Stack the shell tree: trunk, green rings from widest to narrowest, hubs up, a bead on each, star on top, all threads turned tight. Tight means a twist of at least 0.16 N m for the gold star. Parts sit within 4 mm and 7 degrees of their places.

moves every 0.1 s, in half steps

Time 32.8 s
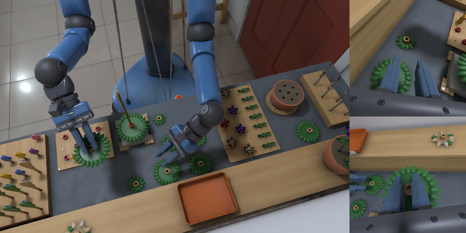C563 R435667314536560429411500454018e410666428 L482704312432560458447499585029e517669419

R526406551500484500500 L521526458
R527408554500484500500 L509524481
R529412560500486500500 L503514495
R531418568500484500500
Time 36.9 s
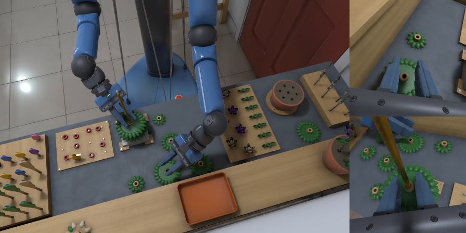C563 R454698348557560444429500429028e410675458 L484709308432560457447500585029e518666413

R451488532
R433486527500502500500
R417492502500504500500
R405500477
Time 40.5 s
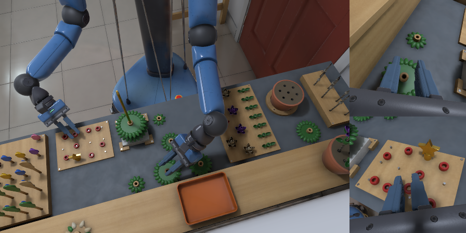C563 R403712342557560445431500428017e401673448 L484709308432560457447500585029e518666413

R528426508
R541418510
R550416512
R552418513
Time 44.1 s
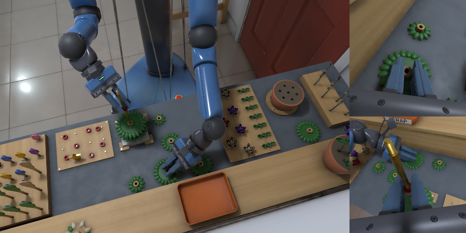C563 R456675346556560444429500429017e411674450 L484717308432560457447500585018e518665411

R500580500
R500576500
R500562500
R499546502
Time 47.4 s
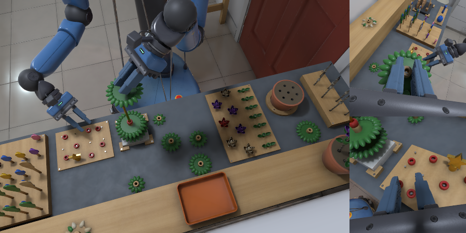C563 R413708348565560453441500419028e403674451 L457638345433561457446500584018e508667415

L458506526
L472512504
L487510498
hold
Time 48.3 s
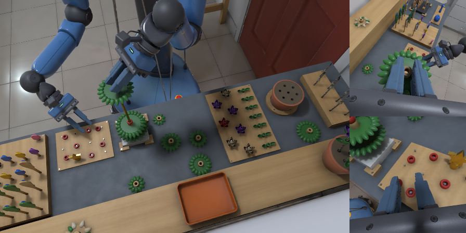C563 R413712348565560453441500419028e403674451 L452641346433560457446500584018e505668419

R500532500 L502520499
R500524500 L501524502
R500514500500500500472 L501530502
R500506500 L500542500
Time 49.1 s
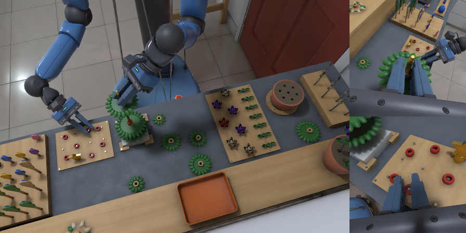C563 R413717348565560453441500419017e402673450 L452662346433560457446500584016e510673434

L500592500
L500590500
L500588500
L500572500
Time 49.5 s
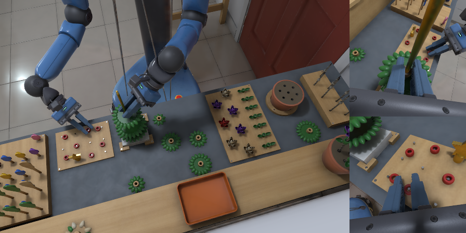C563 R413717348565560453441500419016e402673450 L452683346433560457446500584016e513675444

L500552500
L500532500500500500500
L500518500500500500512
hold
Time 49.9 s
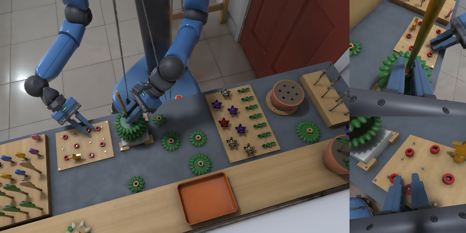C563 R413717348565560453441500419016e402673450 L452691346433560457446500584016e513675446

hold
hold
hold
hold
R500488500 L514496510
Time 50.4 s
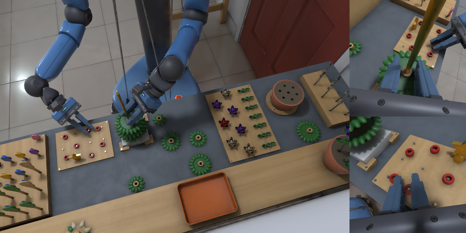C563 R413717348565560453441500419016e402673450 L452691346433560457446500584028e513675446

R501474502 L534490521498502499500
R507454502 L552480528487504491500
R515434502 L568472531473508481500
R526418503500502500500 L583474525459512469500
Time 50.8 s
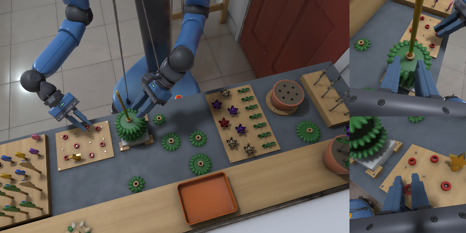C563 R415708348564560453441500419016e403674451 L463687352436560453450513585028e516675455

R537410503 L593480516451516456500
R544408505499502498500 L595486509448516447500
R545410505499504498500 L592492501451516442500
R547410504500506500500 L589498498456518438500
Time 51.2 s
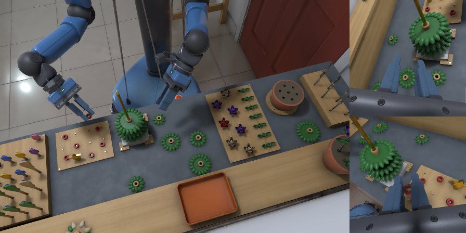C563 R424687349563560451439500421016e405674452 L484684354452561437474559576028e516674467

R549410504500506500500 L589500496460518437500
R549410504499506498500 L588504494466518435500
R547412504499506498500 L586504493471516432500
R549412502500506500500 L586504493476516428500
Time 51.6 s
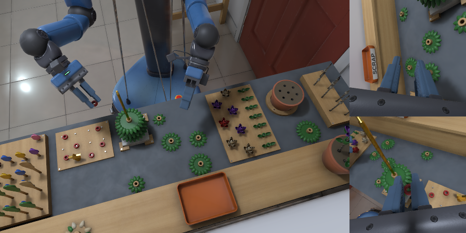C563 R434667350561560448435500424016e406673449 L503685353473560425520580557028e514673473

R551412501500506500500 L586504493482518428500
R552412501500506500500 L588506494488518426500
R556416498500506500500 L588506494492516425500
R556430491499504498500 L586506493498516425500
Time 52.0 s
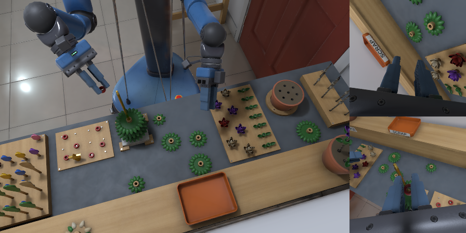C563 R446648350558560445431500428016e410670437 L523685351496561421568560543028e511672474

R552448486499504498500 L586506493504516425500
R541476483 L586506493509518426500
R528496483500502500500 L586504495513518427500
R514502490 L584506495520516429500
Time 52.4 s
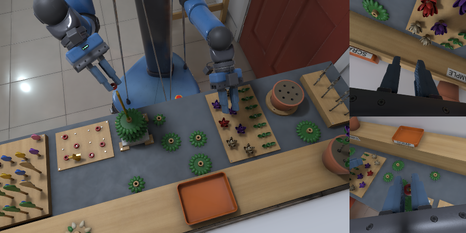C563 R455641346557560443429500429016e414667430 L542687350520560423594511533028e511673470

L584504495527516431500
L584504495531516432500
L584504495534516435500
L584506495541518437500
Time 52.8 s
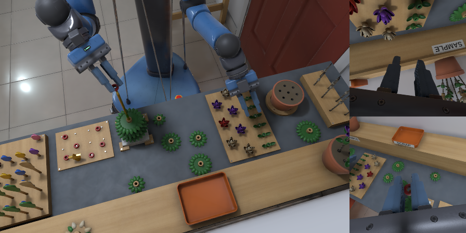C563 R456642346557560443429500429016e414667430 L561688349543560433588456516028e512675461

L584506495546518440500
L584506495550516445500
L584504495554516450500
L584506495557518453500
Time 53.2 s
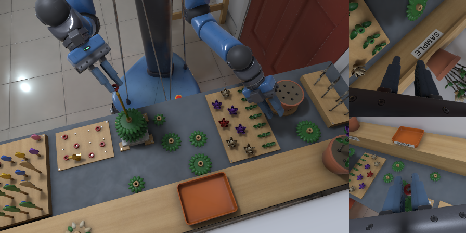C563 R456642346557560443429500429016e414667430 L580689347561561449562423482028e516675449

L582506496560518457500
L580508496564516462500
L580510496567516467500
L579516497569516473500
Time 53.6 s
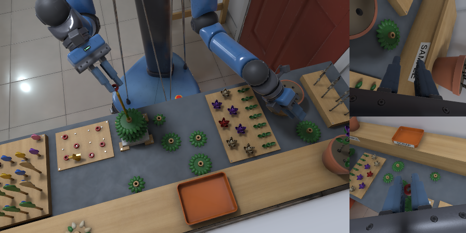C563 R456642346557560443429500429016e414667430 L598692346574560469533429438028e523673436

L577520497571516478500
L573528499571518485500
L566536498570518489500
L554546498565516495500
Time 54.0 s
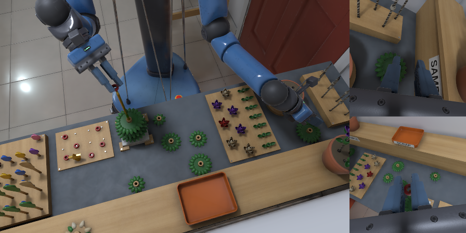C563 R456642346557560443429500429016e414667430 L613697346579561490516463409028e531668421

L539552498556512498500
L523546499535508500500
L508534500519506500500
L501518502509502501500
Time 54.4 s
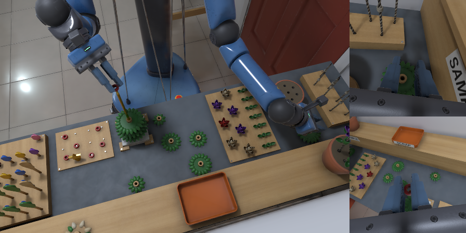C563 R456642346557560443429500429016e414667430 L621707345580560505508498400028e536663413

hold
hold
hold
R500506500 L498514501
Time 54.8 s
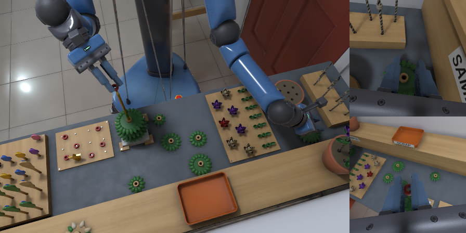C563 R456642346557560443429500429016e414667430 L621709346580560506507500400028e537663412

R501512498 L496530501
R501514498 L496534499
R500516500 L498530499
R500522500 L500522500
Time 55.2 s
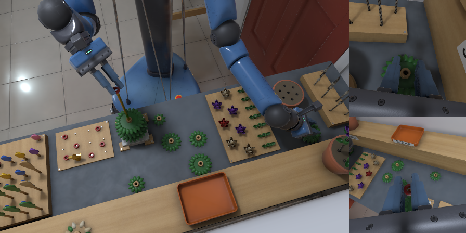C563 R456645346557560443429500429016e414668432 L620715346580560506508500400028e537662411

R500528500 L501514502500500500472
R499540502 L501508502
R498552501 L500502500
R500566500
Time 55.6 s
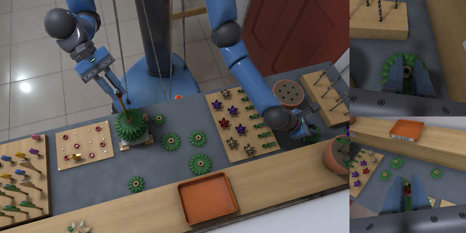C563 R456652346557560443429500429016e413671439 L620718346580560506508500400020e537662411

R500578500
R501582502
R499582502
R498584501
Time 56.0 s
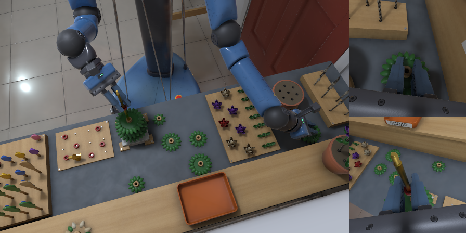C563 R456672346557560443429500429016e411673449 L620718346580560506508500400018e537662410

R500580500
R500566500
R499548502
R498530501
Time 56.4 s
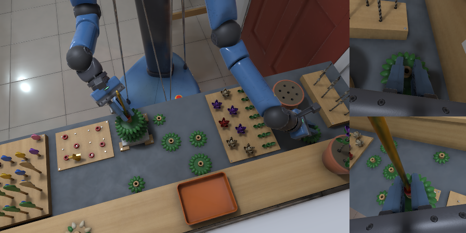C563 R456687346557560443429500429016e410674455 L620718346580560506508500400018e537662411

R500516500500500500512
hold
hold
hold
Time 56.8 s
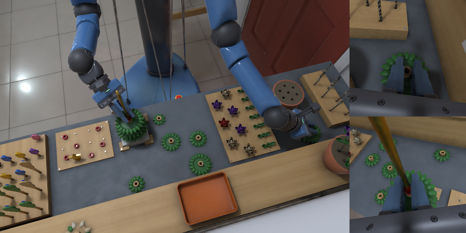C563 R456689346557560443429500429017e410674455 L620718346580560506508500400018e537662411

hold
hold
hold
hold
R489496512 L500488500
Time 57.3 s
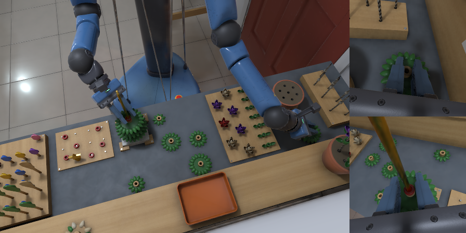C563 R456689346557560443429500429028e410674455 L620718346580560506508500400018e537662411

R474494525 L496472501500502500500
R457492530 L482456503500510500500
R442494528 L464444505500518500500
R427506508500502500500 L441438506500522500500
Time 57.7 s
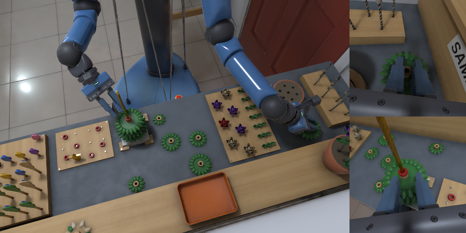C563 R445688352557560443429500429028e409675461 L614707346580560498498500400018e533666417

R418520483 L423436507500524500500
R416528465500502500500 L414440507500524500500
R421532459 L412446506500524500500
R423530459501504502500 L410448507499524498500
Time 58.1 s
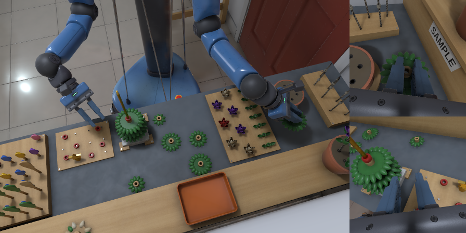C563 R427694344556560443428500430028e407675457 L595694348578560483479500402018e524672431

R421530459 L410448507499524498500
R421530459 L408448507500524500500
R424532458500502500500 L406450508502524501500
R434536464500504500500 L408450505502524499500
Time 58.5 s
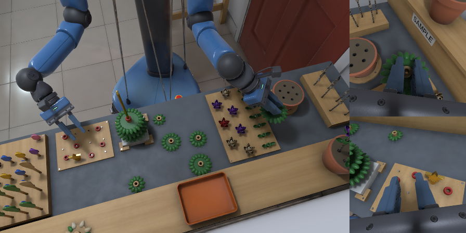C563 R412700336555560442427500431028e402673447 L577684350574560471463500407018e518674441

R448538472 L407450503500524500500
R468534485 L407450503500524500500
R486526496501502502500 L407450503500524500500
R496514499 L405452504500524500500
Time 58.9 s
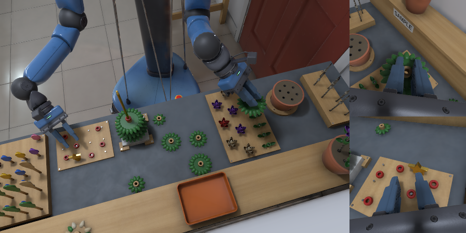C563 R404708332554560441426500433028e399671442 L554671351567560456445500417018e515675446

R500504500 L405452504500524500500
L404452502501526502500
L401454499501526502500
L401454497500526500500
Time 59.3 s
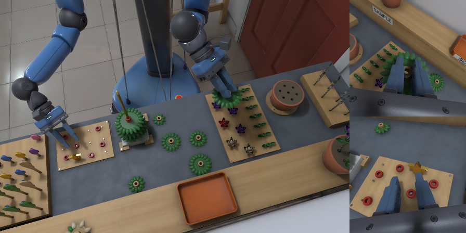C563 R404708332554560441426500433028e399671442 L532660352557560444429500429018e514675446

L399454499500528500500
L398458500500528500500
L396460496501528502500
L396462496501530502500
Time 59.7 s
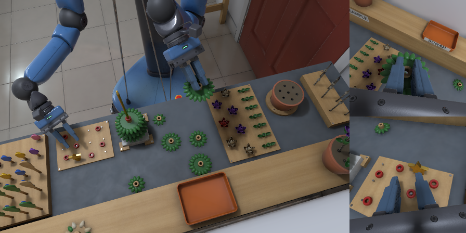C563 R404708332554560441426500433028e400671442 L510651352543560433416500446018e510674441

L394464497500532500500
L392466495500532500500
L389468494501532502500
L389472492501534502500
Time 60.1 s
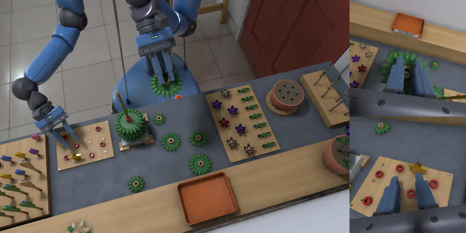C563 R404708332553560441426500433028e400671442 L486644352525560424405500468018e502672435

L389474492500536500500
L391478492500536500500
L396482488500536500500
L411488483499532502500
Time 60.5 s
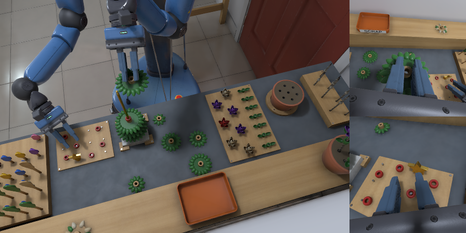C563 R404708332554560441426500433028e400671442 L463639350505560420400501495018e493669430

L429496480499528502500
L454502481500522500500
L476506482500514500500
L490504488
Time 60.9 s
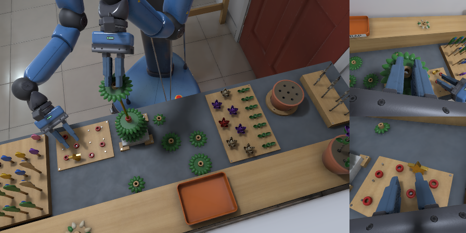C563 R404708332554560441426500433028e400671442 L454640346493560420400500509018e491668427

hold
hold
hold
R500514500 L502506499
R502530499 L502512499500502500500
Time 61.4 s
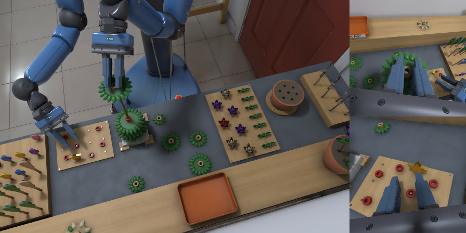C563 R404710332554560441426500433028e399671442 L454640345493560420400500509018e492668427

R502534501 L502516499
R500530500 L502516499
R500524500 L500520500
R500516500500500500472 L500526500
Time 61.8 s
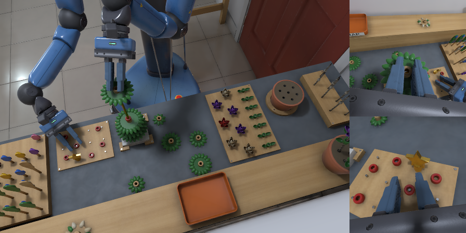C563 R404717332554560441426500433028e399671441 L454644345492560420400500509018e494670430

L501536502
L501548502
L501564502
L501574502
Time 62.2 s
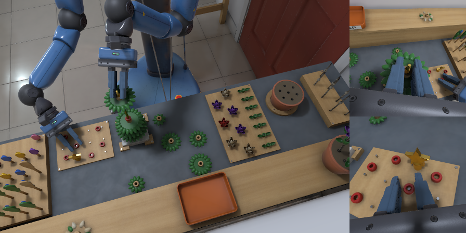C563 R404717332554560441426500433027e399671441 L454653345492560420400500509018e500672436

L501578502
L500580500
L500582500
L501576502
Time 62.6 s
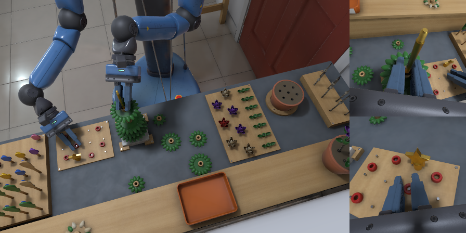C563 R404717332554560441426500433016e399671441 L454673345493560420400500509016e507674444

L501562502
L500546500
L500528500
L501514502500500500512
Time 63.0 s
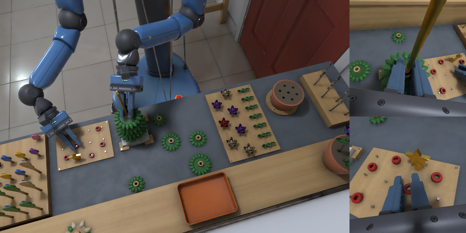C563 R404717332554560441426500433016e399671441 L454684345492560420400500509016e510675447

hold
hold
hold
L500500500
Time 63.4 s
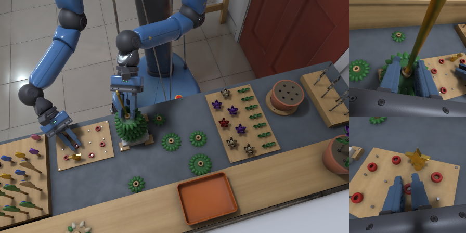C563 R404717332554560441426500433016e399671441 L454685345492560420400500509028e511675447

hold
hold
R498488501 L503496518
R501474502 L505490536501498502500
R507456504 L507478550501488516500
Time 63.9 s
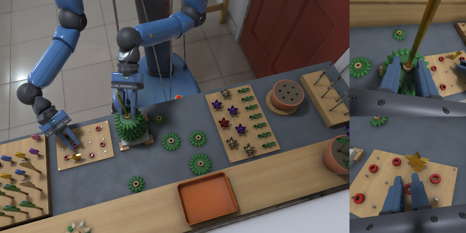C563 R404715332554560441426500433016e399671442 L455684349493560420400499509028e512675449

R514440506 L511472555504478532500
R529426512 L519476540506468546500
R540418515 L524482522507462558500
R547418517 L525490507507460563500
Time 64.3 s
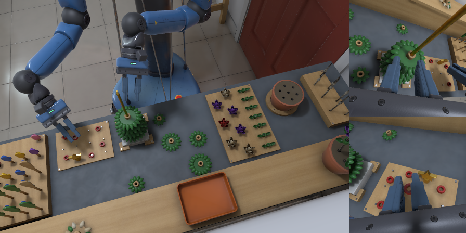C563 R410699335553561441426500433016e402672445 L458679358490560421407466486028e518675455

R550420518 L524496497509458562500
R550420520 L524500490511458562500
R551422522 L526500488509458562500
R552422520 L527502485511458562500
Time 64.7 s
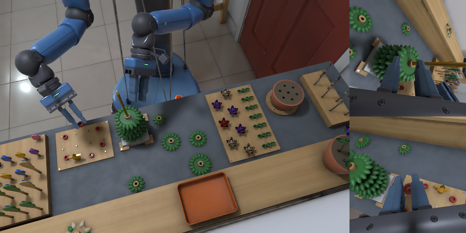C563 R421681339553560441426500433016e404673447 L464679356486560421442431457028e520675458

R552420520 L528504481512460561500
R552420520499498498500 L527504479512460561500
R552422520 L527506479512458561500
R555422521500496500500 L528508477512458561500
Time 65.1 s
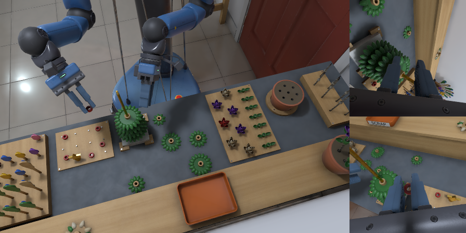C563 R432664344554560441426500433016e406672445 L470680352482560422496421439028e520675460

R556424520 L528508477514458560500
R560426517500496500500 L526506477516458560500
R563428514 L526506477516458560500
R561442507500496500500 L528506477516458560500
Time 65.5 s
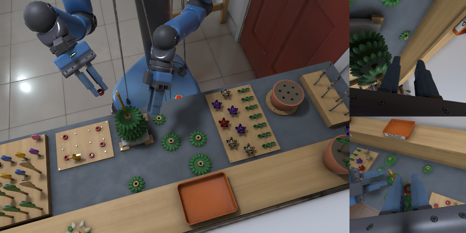C563 R444649347555560442428500431016e410670436 L475681347479560423544436437028e519675460

R556458499 L528508475516460560500
R544478493 L528508475516460560500
R528496489499498498500 L526506477518458559500
R512502492 L526506477520458559500
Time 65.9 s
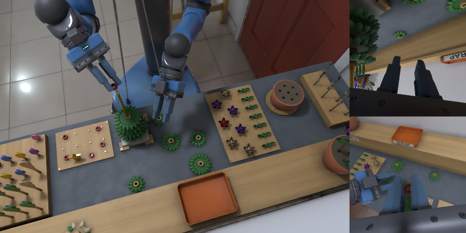C563 R455641346556560443429500430016e414667430 L482683342475560424584474452028e517675458

L526506477520460559500
L526508477522460558500
L528508477522458558500
L528508477522458558500
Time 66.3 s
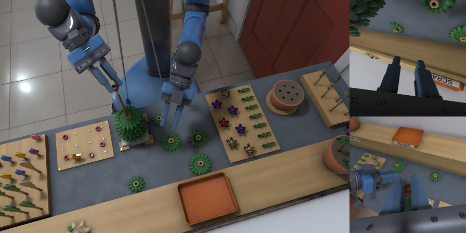C563 R456642346557560443429500429016e414667430 L488685336471560426596522481028e516675454

L528506477522458558500
L528506477524458558500
L526506477524460558500
L526508477526460557500
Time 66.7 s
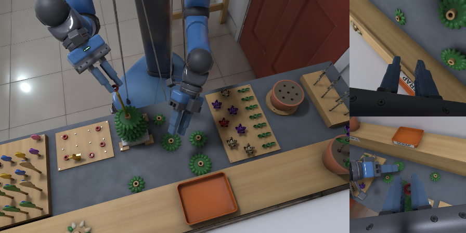C563 R456642346557560443429500429016e414667430 L494686331468560427576562518028e515675450

L526508477526458557500
L526508477526458557500
L528508477528458556500
L528508477530460556500
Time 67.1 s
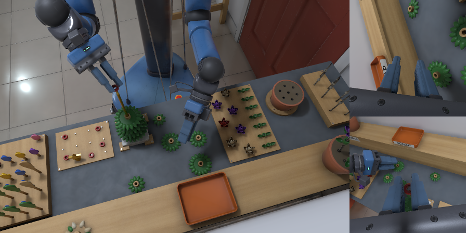C563 R456642346557560443429500429016e414667430 L500688326464560428533580551028e516675444

L526510477529460554500
L526514477529458554500
L526514477529458554500
L525518478529458554500
